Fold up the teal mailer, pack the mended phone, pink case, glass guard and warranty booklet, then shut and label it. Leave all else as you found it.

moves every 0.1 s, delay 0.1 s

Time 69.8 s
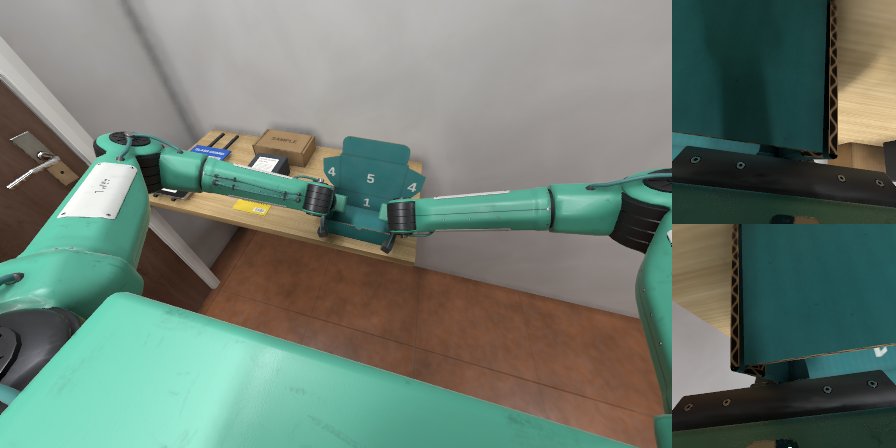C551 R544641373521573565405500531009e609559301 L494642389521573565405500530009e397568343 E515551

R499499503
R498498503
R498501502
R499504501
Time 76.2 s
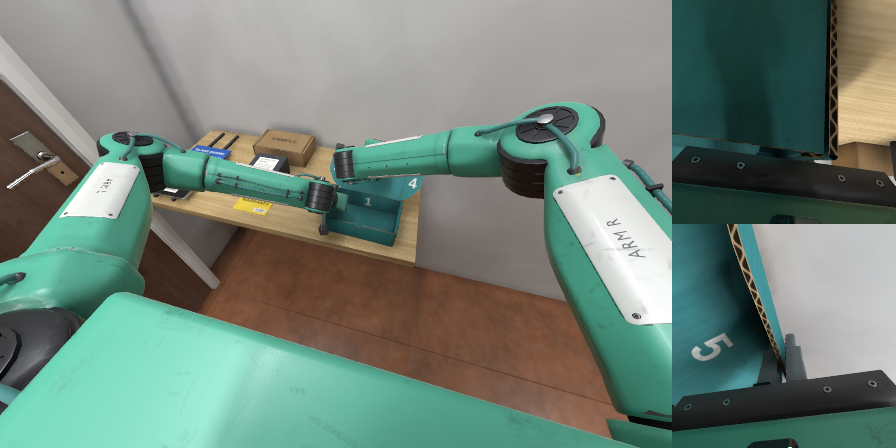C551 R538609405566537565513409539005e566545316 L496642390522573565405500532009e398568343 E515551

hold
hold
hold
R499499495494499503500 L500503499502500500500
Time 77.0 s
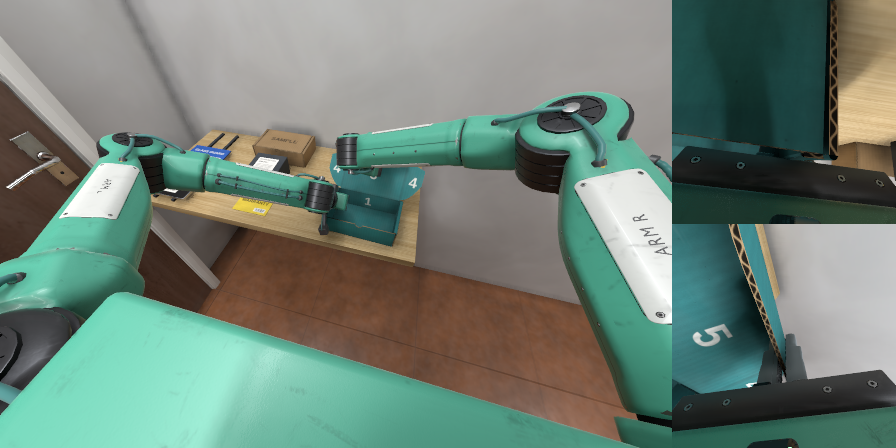C551 R537607402562551560518417553005e570541315 L495643390522573565405500532009e398569343 E515551

R496482484480497510505 L500502500503500499510
R495481481483497508500 L499498499503500499505
R493480481488498506529 L498492496503500500519
R489475481494500504500 L496483487503500500500
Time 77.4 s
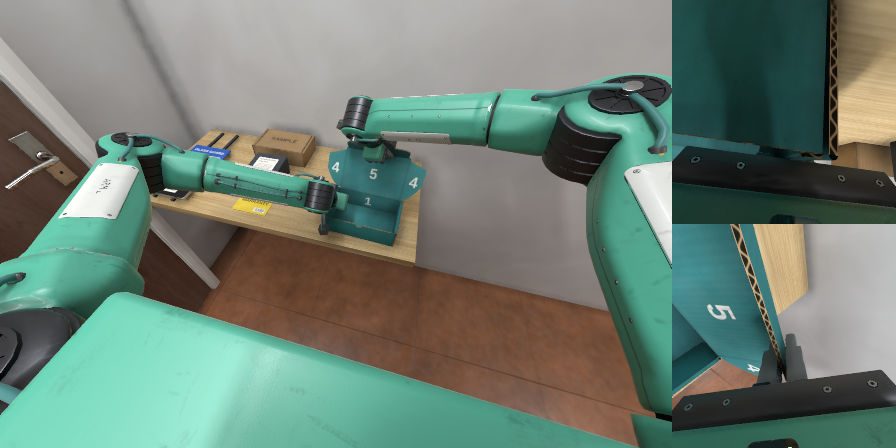C551 R535600396551574545525438574006e576535312 L495642390522572565405500532009e397569342 E515551

R486470480498500502500 L494476479502500500520e490489497
R490474477498499505500 L490471477e485485495
R500483476497498510503 L486470478e481486492
R513493476495497515500 L480470483e477483489
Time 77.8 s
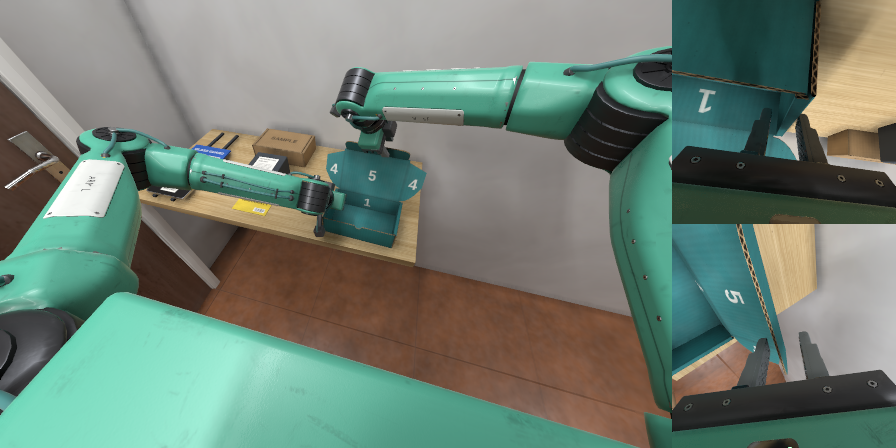C551 R530589387545579541527444578035e579529309 L492633382522571567405500531029e393564340 E515551

R521500474494496519506 L475470487500500500504
R524503472493495522500 L468469491
R524503471493495523506 L464468493500500500507
R524502471493495522500 L462468494
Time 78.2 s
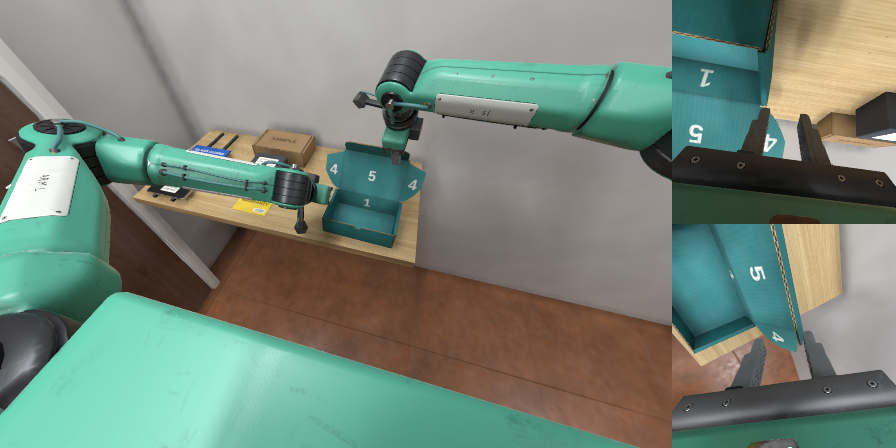C551 R537588377520591536535459584044e601531301 L481620377522571567405500532033e379558333 E515551

R524502472493495522505 L465471495
R524502472493495523500 L479482497
R524502472493495522506 L493494499
R525501472493495522500 Le501497501
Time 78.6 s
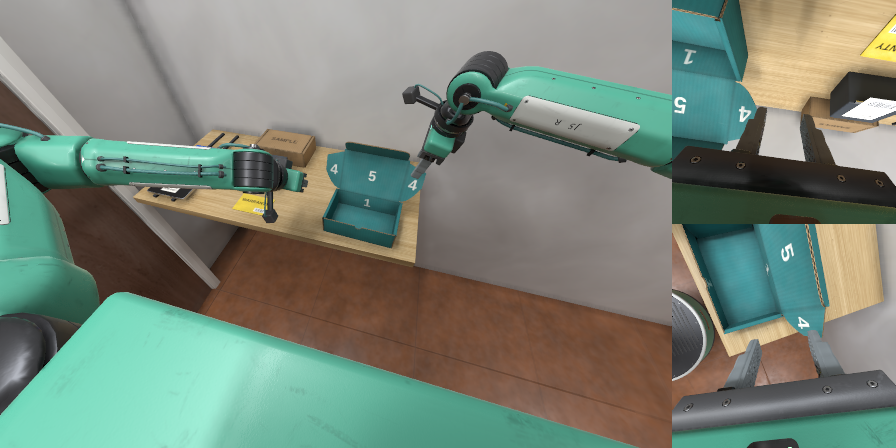C551 R547589365486595527539480590055e624541287 L467609376523571567405500532040e365553322 E515551

R525500472493495522511 L501500499
R524499471493495522500
R522498473494495521500
R514499483496497513500
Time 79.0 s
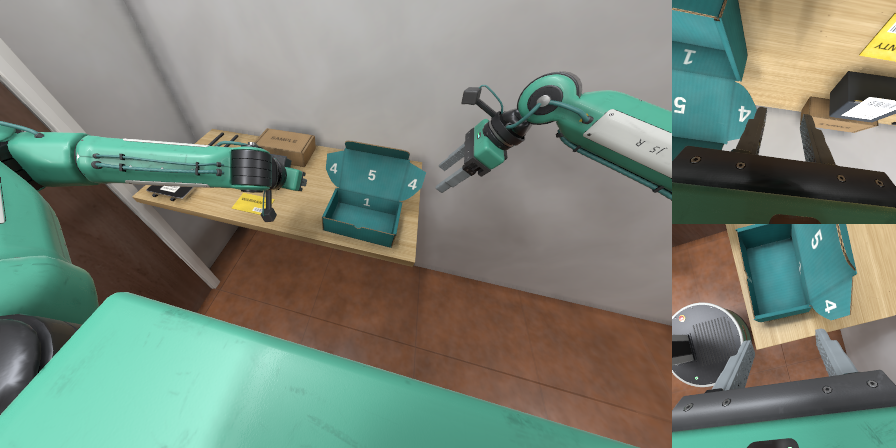C551 R557588353454587516535501594072e639552270 L467608376522571567405500532040e365552322 E515551

hold
R499500499 L499500500
hold
R500499498500500500500
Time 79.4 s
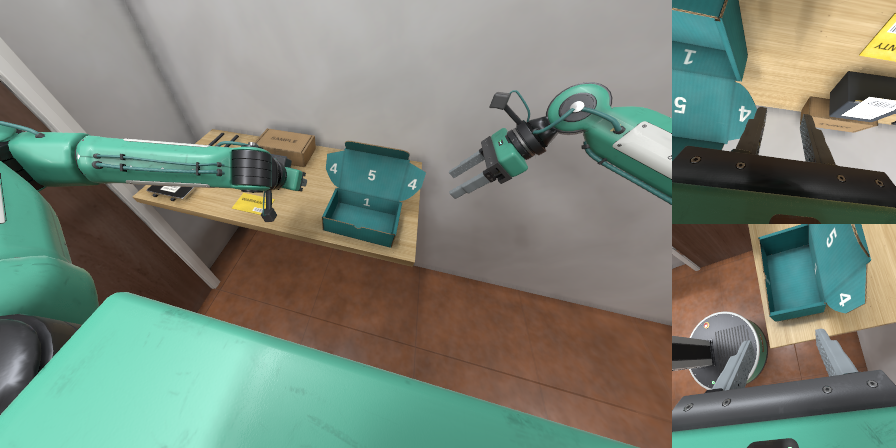C551 R560588349443581512532508594072e642557264 L467608376522571567405500532040e365552322 E515551

R500499498
hold
L499498498
hold
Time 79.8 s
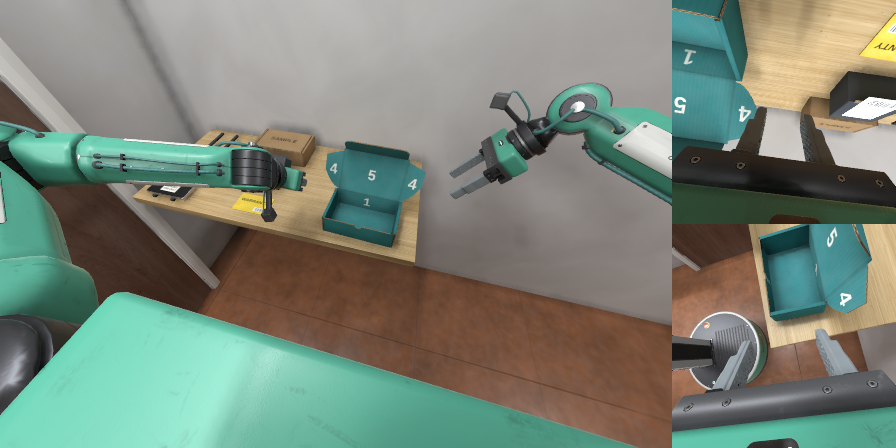C551 R560588349443581512532509594072e642557264 L467608376522571567405500532040e365552322 E515551

hold
hold
R500498499e499496502 L500498499
R500494499e500492502 L500494499e501495501
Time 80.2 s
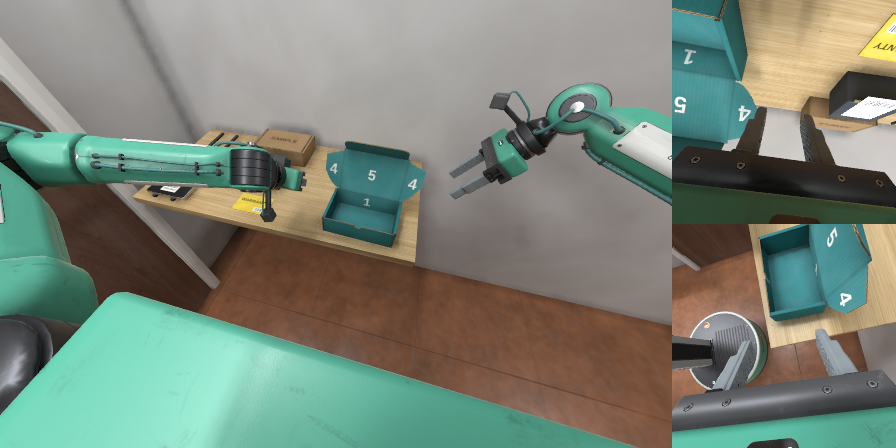C551 R560588349443581512532509594072e642557264 L467608375522571567405500532040e364552322 E515551

R500488499e499489502 L500489499e502490502
R500483499e499485502 L500483499e502484502
R500478499e499479502 L500478499e502478502
R500475499e499477502 L500475499e501476501
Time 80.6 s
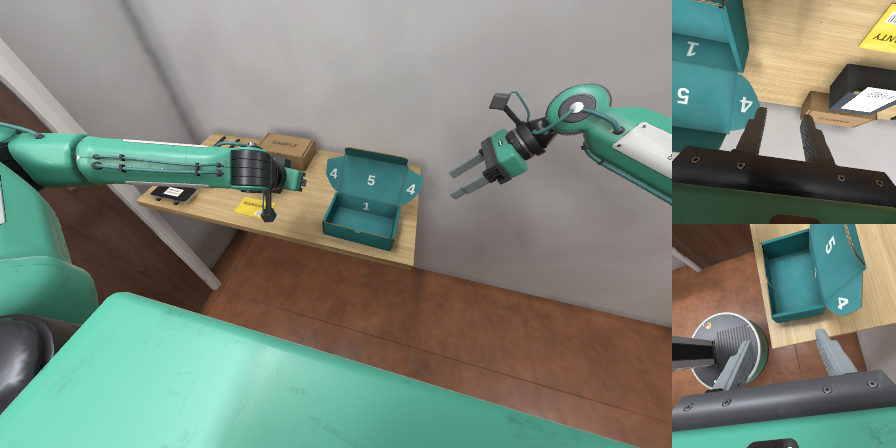C551 R560589349443581512532509594072e642558264 L467609375522571567405500531040e364553322 E515551

R500473499e499478502 L500473499e501478501
R500475499e499479502 L500474499e501479501
R500477499e499479502 L500477499e501478502
R500477498e499478502 L500477499e501477502
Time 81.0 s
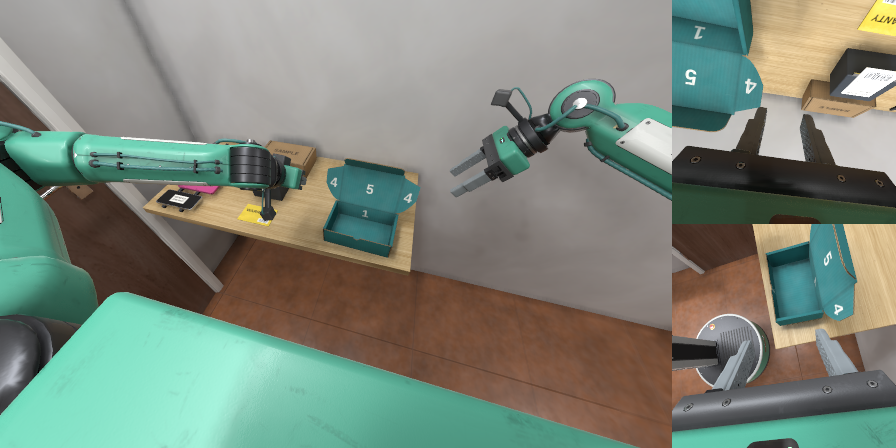C551 R560587349443581512532509594072e642557264 L467607375522571567405500532040e364553322 E515551

R500477498e499478502 L500477499e501478501
R500480499e499481502 L500480499e501482501
R500484499e499485502 L500483499e501485502
R499481499e499483502 L500480499e501481502
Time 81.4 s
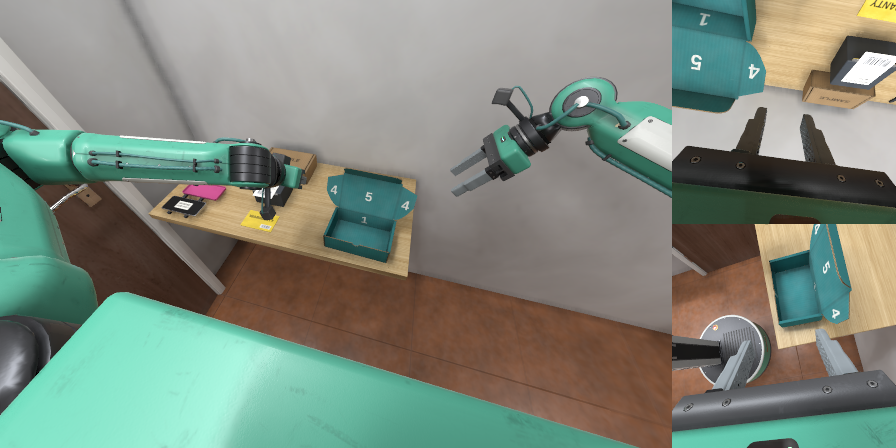C551 R560586349443582512532508594072e642556264 L467606376522571567405500532040e364552322 E515551

R499478499e499479502 L500478499e501478502
R500476498e499478502 L500477499e501477502
R500477498e499478502 L500477499e501478502
R500477499e499478502 L500476499e501478501
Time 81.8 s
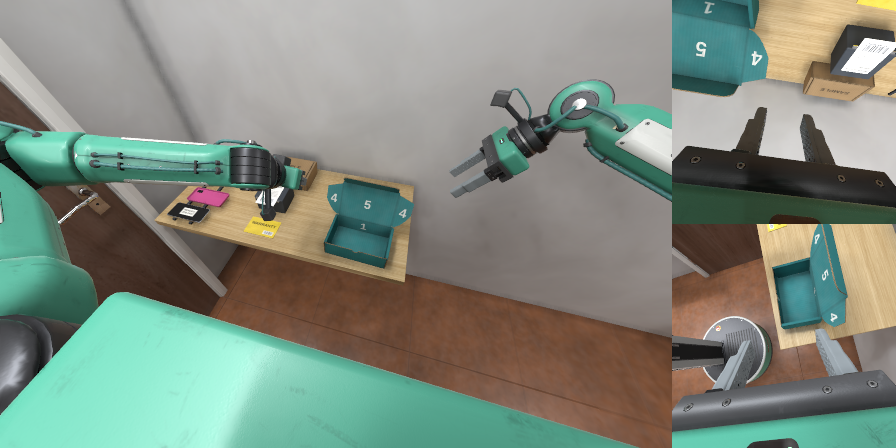C551 R560587349443581512532509594072e642557264 L467607376522571567405500532040e364553322 E515551

R500480499e499481502 L500480499e501482501
R500484499e499485502 L500484499e501485502
R500482499e499483502 L499482499e501482501
R500482499e499482502 L500481499e501480502
